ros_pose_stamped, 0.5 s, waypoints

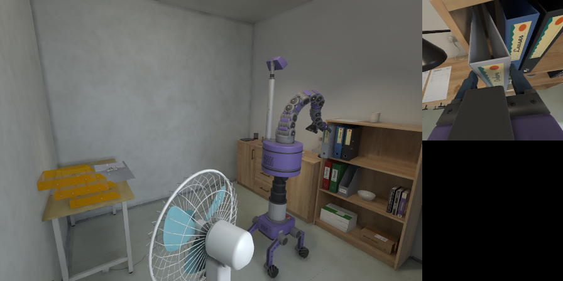R 680 5 298, 85 0 -53, 0 -100 0, 73. Base. Camera -1461 -1199 671, 51 83 -22, 85 -52 0
pose: {position: {x: 0.6803, y: 0.0046, z: 0.2981}, orientation: {x: 0.874, y: 0.001, z: 0.485, w: 0.000}}
gripper: {position: 0.0729}
base: {forward: 0.0000, left: 0.0000, turn_left: 0.000}

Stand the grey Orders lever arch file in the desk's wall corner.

pose: {position: {x: 0.6796, y: 0.0045, z: 0.2976}, orientation: {x: 0.875, y: 0.001, z: 0.485, w: 0.000}}
gripper: {position: 0.0859}
